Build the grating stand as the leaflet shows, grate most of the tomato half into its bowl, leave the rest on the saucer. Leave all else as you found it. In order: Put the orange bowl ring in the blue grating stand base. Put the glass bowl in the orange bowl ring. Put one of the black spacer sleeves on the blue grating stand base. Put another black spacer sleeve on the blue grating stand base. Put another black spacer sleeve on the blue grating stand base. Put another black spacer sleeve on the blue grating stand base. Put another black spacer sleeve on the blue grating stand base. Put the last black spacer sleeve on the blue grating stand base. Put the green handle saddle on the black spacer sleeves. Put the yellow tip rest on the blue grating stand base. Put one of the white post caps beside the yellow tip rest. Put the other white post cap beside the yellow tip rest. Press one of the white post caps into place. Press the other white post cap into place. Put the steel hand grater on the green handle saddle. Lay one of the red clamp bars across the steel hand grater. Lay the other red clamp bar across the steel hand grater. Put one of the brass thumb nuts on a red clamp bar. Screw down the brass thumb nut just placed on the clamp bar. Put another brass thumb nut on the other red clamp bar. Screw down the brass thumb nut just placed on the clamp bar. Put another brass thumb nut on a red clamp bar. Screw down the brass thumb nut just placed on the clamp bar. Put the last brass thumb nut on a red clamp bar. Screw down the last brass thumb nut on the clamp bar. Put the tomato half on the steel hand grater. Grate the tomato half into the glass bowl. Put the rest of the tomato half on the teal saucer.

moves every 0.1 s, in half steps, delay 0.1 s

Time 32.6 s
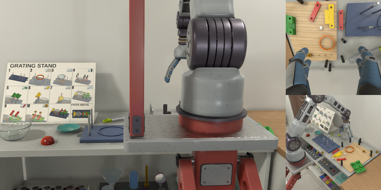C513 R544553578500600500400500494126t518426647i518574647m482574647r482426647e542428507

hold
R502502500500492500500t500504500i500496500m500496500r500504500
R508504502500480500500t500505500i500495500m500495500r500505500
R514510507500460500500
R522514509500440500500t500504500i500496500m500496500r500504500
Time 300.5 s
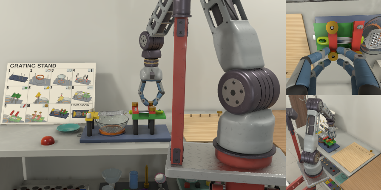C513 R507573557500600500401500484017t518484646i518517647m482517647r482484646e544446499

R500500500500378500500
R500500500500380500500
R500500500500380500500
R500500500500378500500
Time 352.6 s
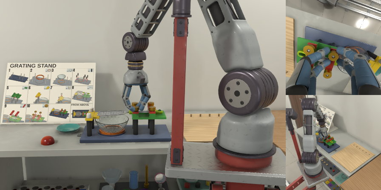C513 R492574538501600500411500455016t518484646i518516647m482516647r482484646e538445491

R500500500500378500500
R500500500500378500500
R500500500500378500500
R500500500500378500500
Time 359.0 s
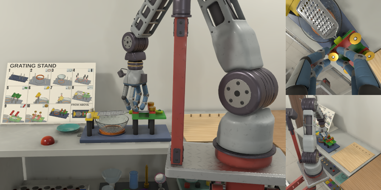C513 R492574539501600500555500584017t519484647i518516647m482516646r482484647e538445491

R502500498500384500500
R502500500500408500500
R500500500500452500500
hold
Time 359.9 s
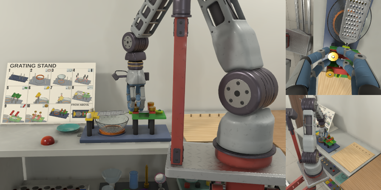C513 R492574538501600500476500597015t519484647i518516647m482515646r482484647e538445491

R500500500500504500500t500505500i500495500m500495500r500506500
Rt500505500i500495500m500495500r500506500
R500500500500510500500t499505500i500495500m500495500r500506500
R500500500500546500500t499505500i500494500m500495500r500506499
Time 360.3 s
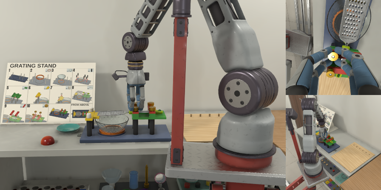C513 R492574538501600500478500598003t519491647i518510647m482510647r482490647e538445491

R500500500500586500500t500506497i500490496m500491496r500511495
R500500500500610500500t500520488i500473483m500473483r500527483
R500500500500616500500t500532478i500458467m500457467r500542467
R500500500500616500500t500533476i500457463m500455463r500544462
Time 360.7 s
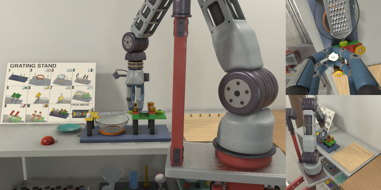C513 R492574538501600500527500596000t519494646i518505646m482506646r482495646e538445491

R500498500500616500500t499530478i500460466m500458466r500540465
R500498500500616500500r500539467
R498498500500616500500t498531478m500456464
R498498502502618500500r500538467
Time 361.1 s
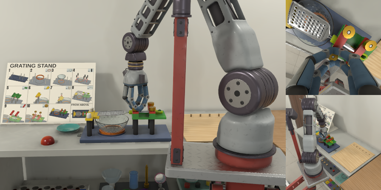C513 R492574538501600499588499548000t520496645i518502644m482506646r482500644e538445491

R498498502502618500500i500461467
R498498502500618500500
R500498502500612500500m500453462r500536468
R500498502500576500500m500451461r500534469
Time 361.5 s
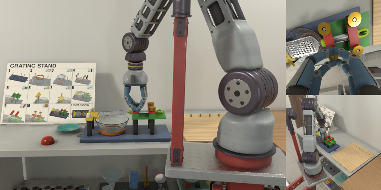C513 R492574538501600500593499463000t519493647i518500644m482512648r482506642e538445491

R500498500500536500500t499536475m500448460r500531471
hold
hold
R498502504500498500500i500463468m500449462r500531471
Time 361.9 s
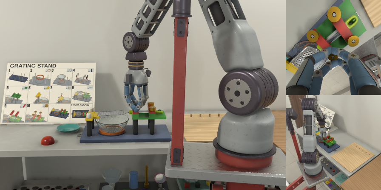C513 R493574538500600500581499442000t519492647i518500644m482514648r482507642e539444491

R498502502500494500500t499527483i500473479m500458473r500521482
R498502502500494500500t499508494i500496495m500481490r500498498
R496502502500494500500t499493499i500514502m500501498r500479504
Rt499490501i500517504m500503499r500478505
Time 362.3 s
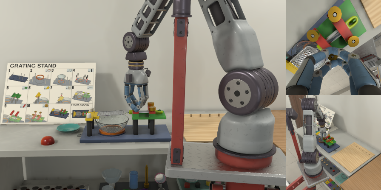C513 R493574538501600499583499444000t519493646i518500643m482513648r482505642e539444491

R496500502502496500500t499489502i500518505m500503499r500476507
Ri500514503r500474508
Rt500498500i500507501
Ri500501500r500497501
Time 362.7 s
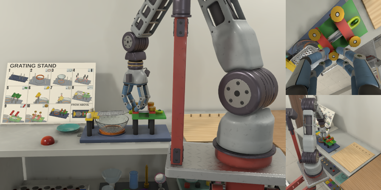C513 R492574538500600500584500445018t518483647i518517647m482516647r482484646e538445491

R498490500t500497500i500501499m500504500r500500499
R494470500t500494500i500504499m500507500r500498499
R472462497500496500500t500491500i500508499m500510500r500494499
R436472489500492500500t500489500i500511500m500511500r500490500
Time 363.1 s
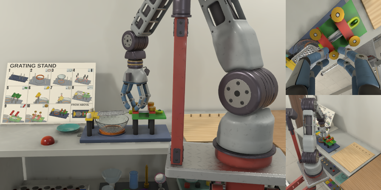C513 R492571538501600500584500446024t518480647i518520647m482519646r482479647e539444490

R405492484498488500500t500489500i500512500m500512500r500489500
R389504483500486500500t500491500i500510500m500510500r500491500
R385510483500486500500i500506500r500494500
R385512481500486500500m500503500
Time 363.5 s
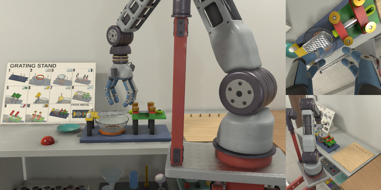C513 R475568536501600500588499452049t518467647i518532646m482532647r482468647e532447489

R387514481500486502500
R385514483500486502500
R385512483500486502500
R385512483500486500500
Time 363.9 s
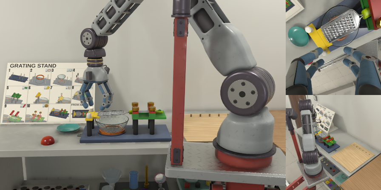C513 R452571532501600500592499461053t518465647i518535646m482535647r482466647e517455491

R387512481500486502500
R385514483500486502500
R389520483500486502500
R395534483500486500500
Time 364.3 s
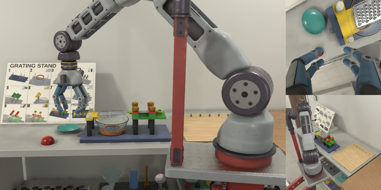C513 R429573529501600500595499470053t518465647i518535646m482535647r482465647e503467491

R415552486500488500500
R436572491500492502500
R460576494500496502500
R482566497500498502500
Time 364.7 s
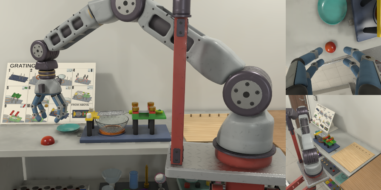C513 R410585526501600500598499478053t518465647i518535646m482535647r482465647e487485492

R494544500
R500524500
R500510500
hold
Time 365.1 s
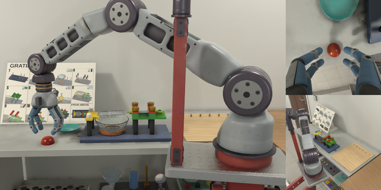C513 R408593525501600500598499479053t518465647i518535646m482535647r482465647e485488493

hold
R502512498
R502526496
R502536496
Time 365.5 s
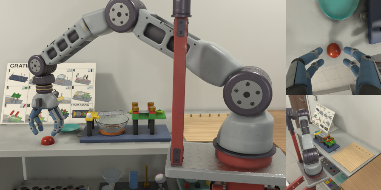C513 R408595525501600500598499479053t518465647i518535646m482535647r482465647e485489493

R500534500
R502532500
R500528500
R500516500
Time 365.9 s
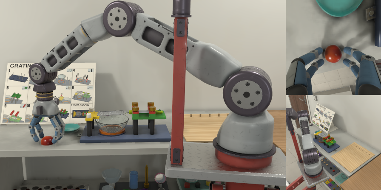C513 R408601525501600500598499479053t518465647i518535646m482535647r482465647e484492493

R500508500
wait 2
Rt500503500i500497500m500497500r500503500
Rt500505500i500495500m500495500r500505500
hold
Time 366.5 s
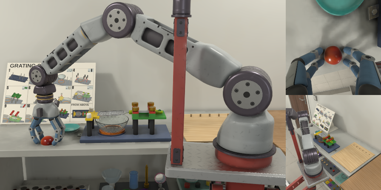C513 R408603525500600500598500479051t518466647i518534646m482534646r482466647e483493493

Rt500505500i500495500m500495500r500505500
Rt500505500i500495500m500495500r500505500
Rt500505500i500495500m500495500r500505500
Rt500505500i500495500m500495500r500505500
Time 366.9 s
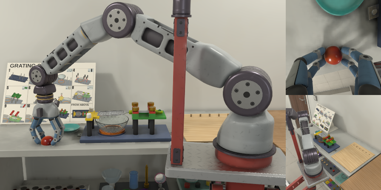C513 R408603525500600500598500479039t518473647i518528646m482529647r482471647e483493493

Rt500502500i500495500m500495500r500505500
Rt500499500i500501500m500501500r500505500
Rt500503499i500497499m500496499r500503499
Rt500506498i500493498m500493498r500507498
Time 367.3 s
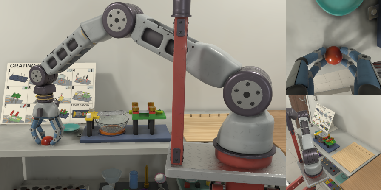C513 R408603525500600500598500479036t518474647i518526646m482528647r482474647e483493493

Rm500492498
R500490500t500504499i500494499m500494499r500505499
R500472500m500494499r500505499
R500444500
R500420500500498500500r500506499
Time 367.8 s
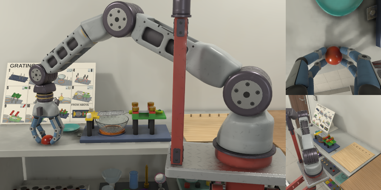C513 R409599525501600500598499479033t518476646i518525646m482527646r482475646e485490493

R508408504500492500500
R522406509500480500500
R541418516498464500500
R561434521498446500500
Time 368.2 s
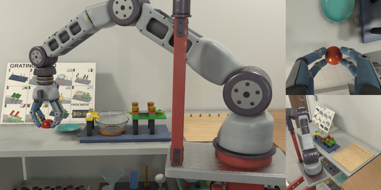C513 R410584526500600500599500485033t518476646i518525646m482527646r482475647e489482492

R577454528498432500500
R587470532498424498500t500504499m500494499r500506498
R591486532498420498500
R591492532498420498500i500495499
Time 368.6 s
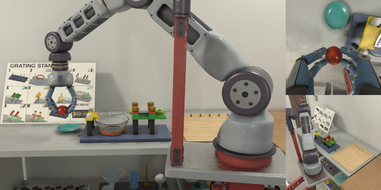C513 R425573531501600499596500528033t518476646i518525646m482527646r482475647e500470493

R591494532498420498500
R591496534498418498500
R591496532498418498500
R591494532498418498500
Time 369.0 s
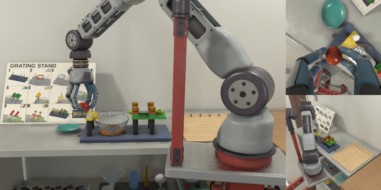C513 R443572537502600498566500575033t518476646i518525646m482527646r482476646e510462495

R589496532500420498500
R589498532500420496500
R573508525500434496500
R545522516500458498500
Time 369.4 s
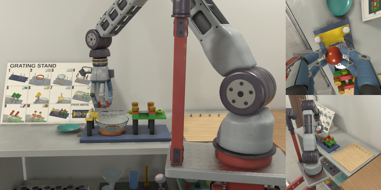C513 R462571544505600499516500599033t518476646i518525646m482527646r482476646e520456497

R520528507500480500500
R508520502500492498500
hold
hold
